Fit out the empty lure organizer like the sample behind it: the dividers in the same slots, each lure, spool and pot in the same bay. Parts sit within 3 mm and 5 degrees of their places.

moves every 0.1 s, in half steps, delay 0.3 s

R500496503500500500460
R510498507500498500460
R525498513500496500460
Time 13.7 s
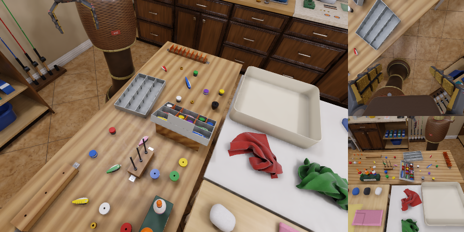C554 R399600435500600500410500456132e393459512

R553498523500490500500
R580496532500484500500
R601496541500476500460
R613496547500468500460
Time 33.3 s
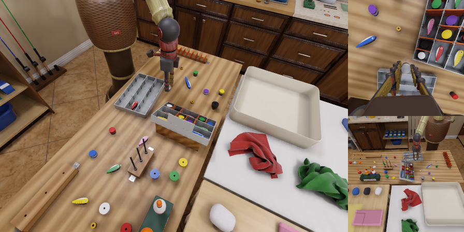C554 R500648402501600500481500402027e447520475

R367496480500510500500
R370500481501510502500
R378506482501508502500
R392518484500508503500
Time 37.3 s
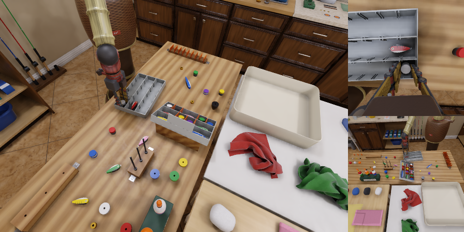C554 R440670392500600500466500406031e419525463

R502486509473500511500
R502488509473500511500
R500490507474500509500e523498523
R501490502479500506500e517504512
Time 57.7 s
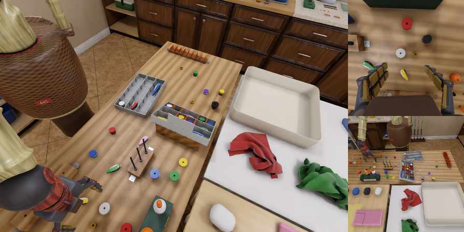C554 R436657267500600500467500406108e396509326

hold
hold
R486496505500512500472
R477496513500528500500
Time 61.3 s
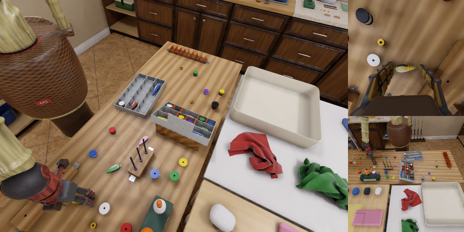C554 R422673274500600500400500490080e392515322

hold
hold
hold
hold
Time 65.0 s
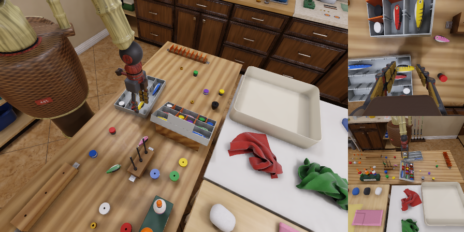C554 R467659380500600499464499407061e424494388

hold
R497496500502500499500
R497496500
hold
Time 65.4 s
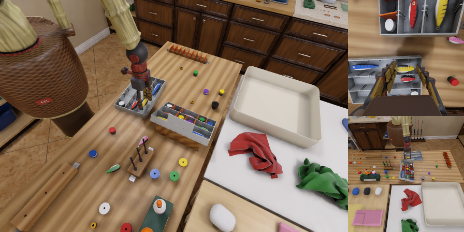C554 R470662386500600500466499406061e427498393

hold
R497510502
R495526504500498500500
R494538502
R496538501
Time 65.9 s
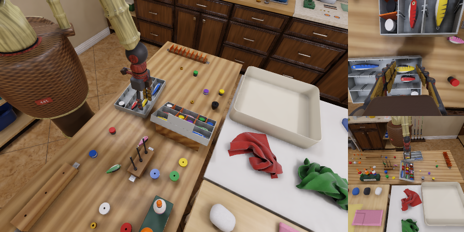C554 R470662386500600500466500406061e427498393

R496530501499500498500
R496518501499500498510
R498506501499500498505
hold
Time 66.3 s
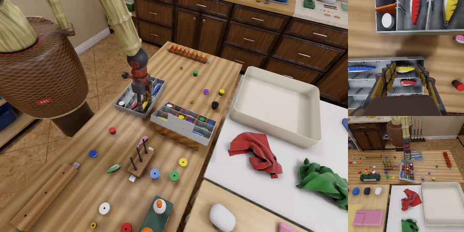C554 R470669386500600500467500406061e430503392

R498498501
hold
hold
hold
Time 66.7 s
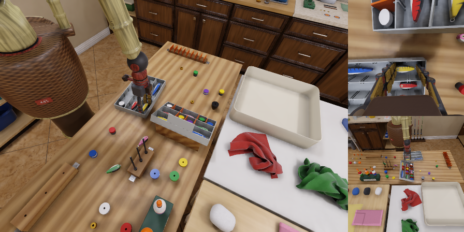C554 R469672386500600500467500406061e431506392

hold
hold
R497494502496500501500
R498492504488500504500
R500490507480500507500
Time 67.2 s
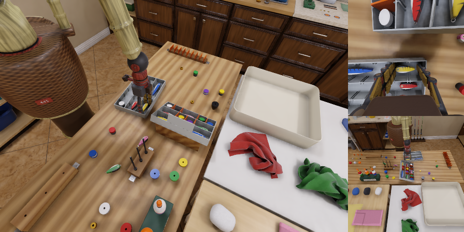C554 R470672387500600500467500406066e431506392

R500488507474500509500
R499486506472500509500
R497484502473500508500
R496488495482500506500
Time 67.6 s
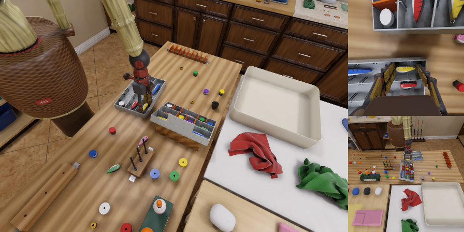C554 R470672387498600495467494406066e432506396

R493494488
R492496486
R493496490
R495496496
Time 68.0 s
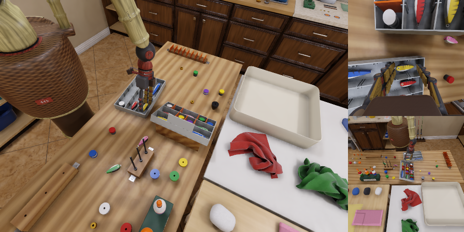C554 R470670387492597476468475409066e432507405

hold
hold
R497498500
hold
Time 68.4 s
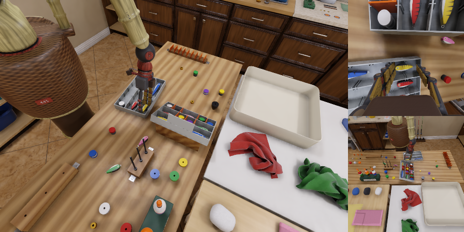C554 R469669385491597476468474409066e431507404

R496498498
hold
hold
hold
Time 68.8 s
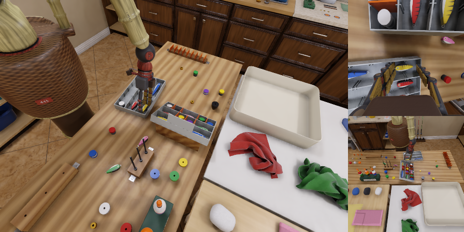C554 R469670385491597475468474409066e431507403

R497480502
R498464504502500499500
R500448503505500496500
R497444500509500496515
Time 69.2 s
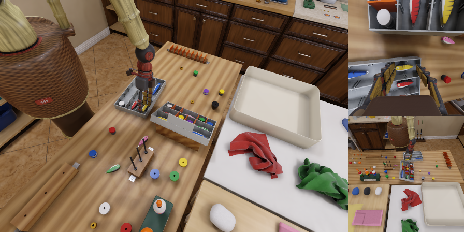C554 R469670385491597476468474409065e431507403

R496452491512502496500
R493466478512504496500
R484480452516506495500
R477486430521512491500
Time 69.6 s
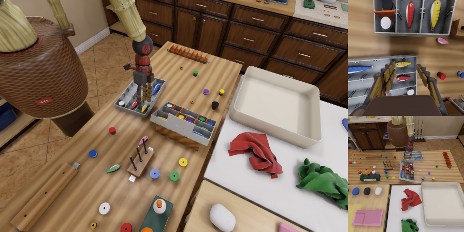C554 R469661385493597479468477408066e428500402

R469490406523518490500
R466492393520524490500
R463496385511530494500
R462498383503534498500
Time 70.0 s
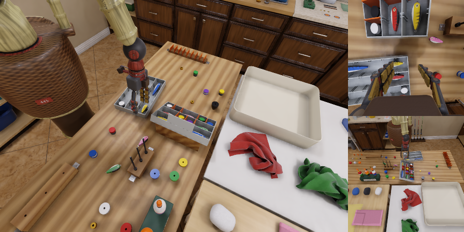C554 R466657374497600493461492408079e424494391

R462496383500534500500
R462496383498536501500
R462496381498536501500
R461498379498536501500
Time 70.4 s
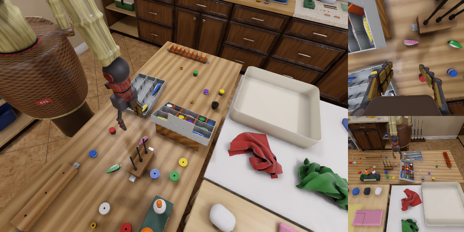C554 R459656351501600501442501418081e418493372

R460500377498532501500
R461506382498528501500
R467514394497522500500
R472524416497516500500
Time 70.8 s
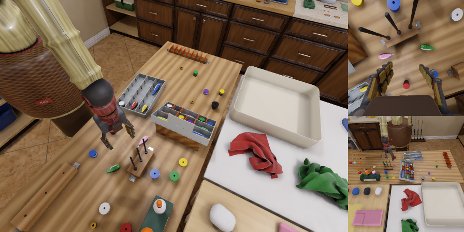C554 R453656329501600501426501433081e411495357

R481528449
R492526476497502502500
R496516495
hold
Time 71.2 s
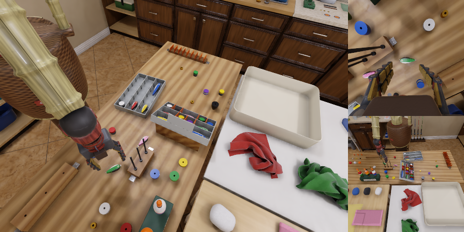C554 R446660307501600501416501446081e406500344

R497496502499500498500
R497496500
hold
hold
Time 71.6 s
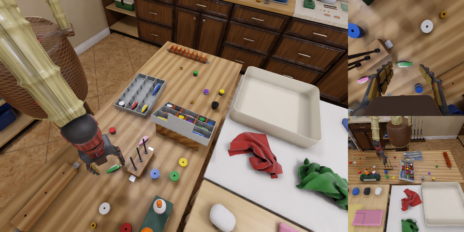C554 R445664304500600500415500447081e407504342

R500510503
R500524503
R498536504
R498536501
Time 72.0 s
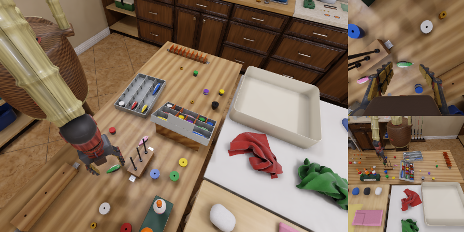C554 R445664304500600500415500447081e407504341

R497528502
R497516500
R497504500
hold
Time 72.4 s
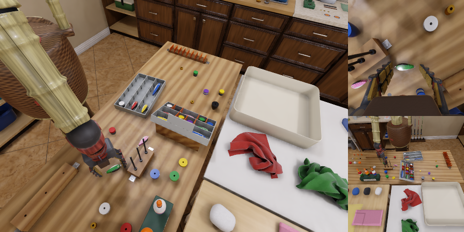C554 R445671304500600500415500447081e409509340

hold
R497498502500498500474
hold
R498498501500500500500
hold
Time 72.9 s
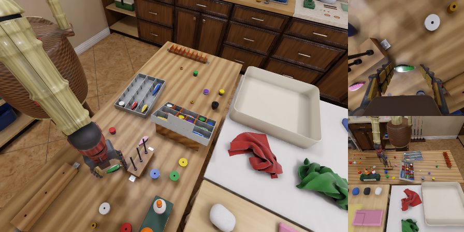C554 R445673304500600500415500447081e409511339

hold
hold
hold
hold
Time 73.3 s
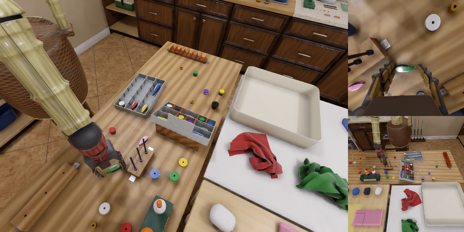C554 R445673304500600500415500447067e409512339

R497496500500500500493
R497496500500500500504
hold
R497498502
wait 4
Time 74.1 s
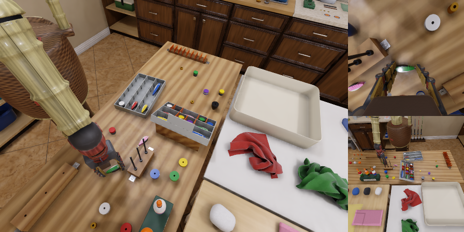C554 R445673304500600500415500447060e409512339

R498480501
R497462502
R500442507500498500500
R500438523500496500500
R507442550500494500500
R512454576500492500500
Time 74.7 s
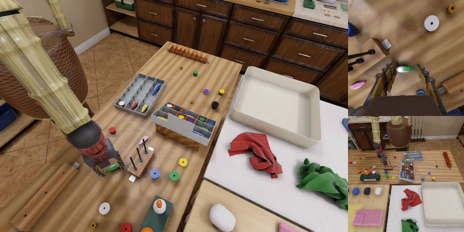C554 R445670304500600500415500447060e409509340

R519470604500488500500
R522482619500484500500
R524492627501480502500
R522496629503480500500
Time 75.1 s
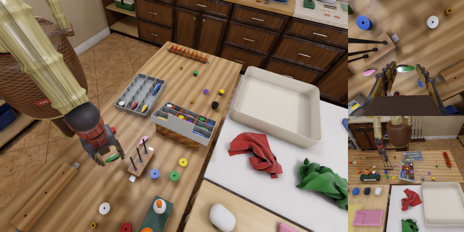C554 R447660313500600500418500443060e408499348

R521496627503478500500
R521496627502478499500
R522496629502476499500
R522496629502476499500
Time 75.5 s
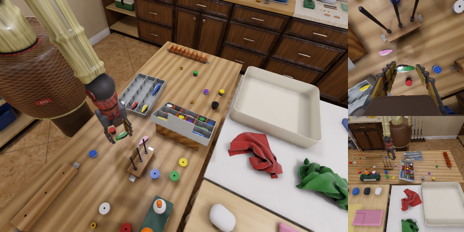C554 R451658335500600499424499435060e413494362

R522498629503476500500
R522498629503476500500
R524498627502476499500
R524496627503476498500
